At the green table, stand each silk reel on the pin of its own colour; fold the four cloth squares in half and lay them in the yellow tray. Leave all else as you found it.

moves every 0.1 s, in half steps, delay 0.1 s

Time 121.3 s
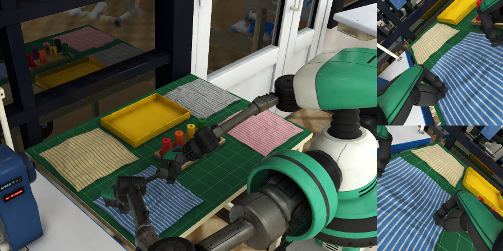C535 R495732509494600494421499561000t512542625i523547625m506555626r490540566l479539560e587670545 L462733474504600504557501418000t515455623i525450625m506449625r491459556l478459551e501667373

Rr500500498l500500498 Lr500500503
Ri501503500m500500499 Lr500501503l501501503
R502500500r500500498
Rm500498499l500500499 Lr500500501
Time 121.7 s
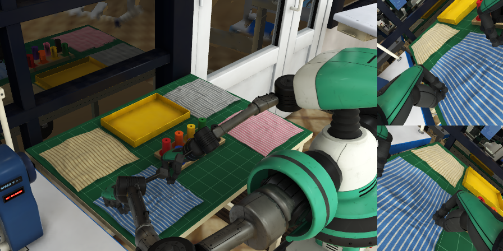C535 R495732509494600494421499561000t512543624i523547624m506555625r490540564l479539558e587671545 L462733474504600504557501418000t515456623i525450626m505449625r490459560l479460554e501667373

Rt502504499r500500498
R500500500l500501499
hold
Rt502503499i501503500
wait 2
Rl501500499 Lm501501499
Ri501503500
Rr499501499
hold
Li500501500
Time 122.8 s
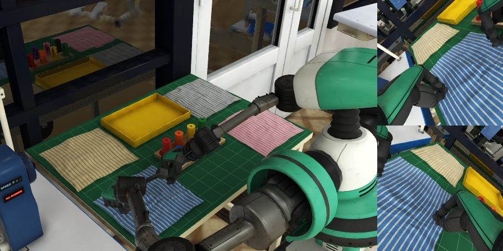C535 R495733509494600494421499561000t512543624i523547624m507554625r490541562l479540556e587671545 L462733474504600504557501418000t515456623i525450626m506449625r490459560l479460555e501667373

hold
Lt501499499
hold
Ri502503500
Lt501498499
Ri501503500 Li500499500
Ri501504500
Li500499500
Rr500500501
Rl500500501
hold
Lt501498499
hold
Ri501503500
Rt501500500i502506501m500501500 Lt501500500i502495502m500498501r500500501
Rt501484503i504520504m500515503r500500501l500499501 Lt500517503i504480504m501482504r500500502l500500502
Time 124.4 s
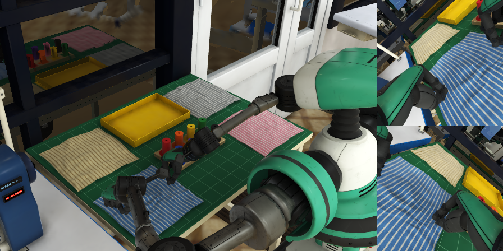C535 R495733509494600494421499561000t512543624i524547624m507554625r490541563l478540557e587671545 L462733474504600504557501418000t515458623i524452625m506450625r490459560l479460555e501667373

Rt501462502i504544503m501530502r500500502l500500502 Lt500540503i505459503m500467504r500500503l500501504
R500500500t501455499i501544501m500540499r500500502l500500502 Lt500546500i501455500m500459500r500499503l500501504
R500500500500498500500t501467497i500531498r500500502 Li498466497m499473498r500500502
Ri497514497m499515498 L500502498i496484497m500483497r500500502
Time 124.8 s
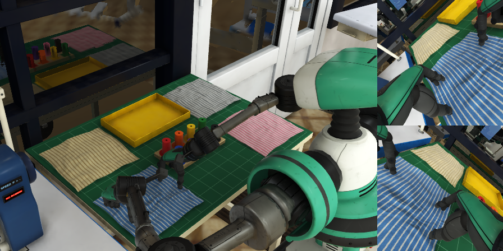C535 R495733509494600494421499561076t514500625i526588629m507594626r490541565l478540559e587671545 L462733474504600504557501418080t515502625i527405627m506408627r490458564l479461559e501667373

R500502500i498511497r500499501l501499501 Lt500504499
R500502500502498500500t501499500i498508497 Li499500499r500501501
Ri500507497 L502500500i500500499
R500500500i500505498 L502500502498502500500t500499500i500500499r500501501
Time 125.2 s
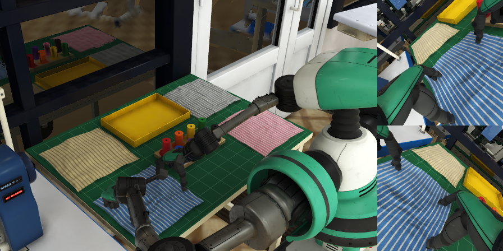C535 R495733509495600494420499560087t514494624i523594628m506598625r490540566l479539560e587671545 L462733473504600504557501418090t515506624i525401626m506401626r490459565l479461559e501667373

Ri500504498
R500502500502498498500i500504498 L500500500500500502500t500499501i499501500m500501500
Ri500504498 L500502498
R500500498i500504498
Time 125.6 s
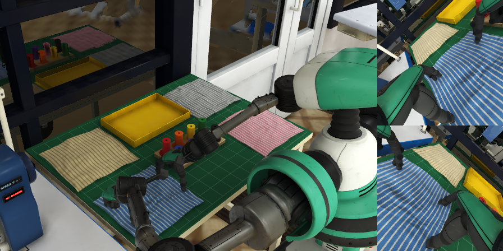C535 R495734509496600495419499559087t515495624i523594628m506598625r490540566l479539560e587671545 L462734474504600504556501417089t515506624i524401625m506401626r490460566l479461559e501668373

R500500498500498500500i501504498 L500500500498502500500
R500502500i501504498 L500502500
R500502502502498500500i501504498
R500502500i500504498 L502502500500500502500
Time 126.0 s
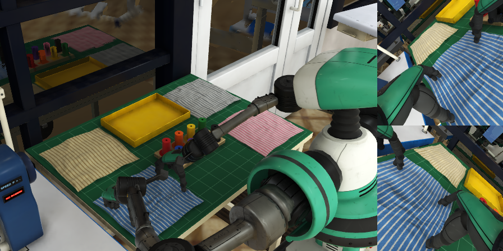C535 R495734509496600495419499558087t515495624i524594628m506598625r490540566l479539560e587671545 L462734474504600503555500417088t515505625i524402625m506402626r490460566l479461559e501669373

R500502500502498498500i500504498
Ri500504498
R500500500500498500500i500504498 L500500500
R500500500500498500500i500504498 L500502500498500500500
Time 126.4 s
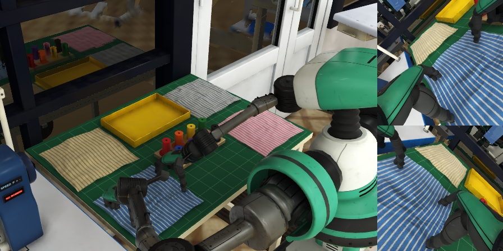C535 R495734509497600496418500557087t515495624i523594628m506598625r490540566l479539560e586671544 L462734473503600503555501417088t515505625i524402625m506402626r490460566l479461559e501668373

Ri500504498
Ri501504498
R500500498502498500500i501504498
Ri501504498 L502500500
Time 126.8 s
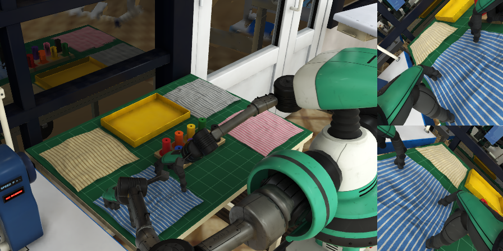C535 R495735509497600497417499556087t515495624i523594628m506598625r490540566l479539560e586671544 L462735473503600502555500417088t515505625i524402625m506402626r490460566l479461559e501669374

R500502500i500504498
Ri500504498
Ri500504498 L500500500500502502500
Ri500504498
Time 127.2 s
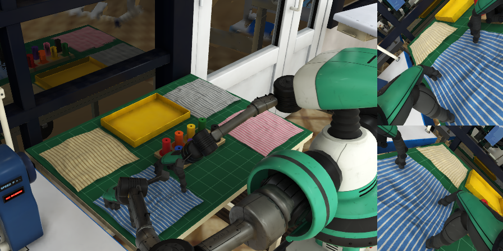C535 R494735509497600497417499556086t515495624i523594628m506598625r490540566l479539560e586671544 L462735473503600502555500417088t515505625i524402625m506402626r490460566l479461559e501669374

Ri500504498 L500500500500500500500
Ri501504498
Ri501504498
Ri501504498 L500500500
R502502500i500504498 L500502500
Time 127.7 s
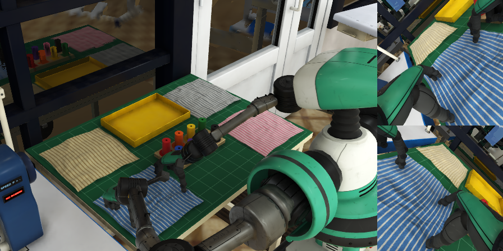C535 R494735509497600497417499556086t515495624i524594628m506598625r490540566l479539560e586671544 L462735474502600502555501416088t515505625i524402625m506402626r490460566l479461559e501669374

R502506500i500504498 L500506500
R500508500502500498500i500504498 L502506500
R500506500i500504498 L502506500
R500506500i500504498 L500506500
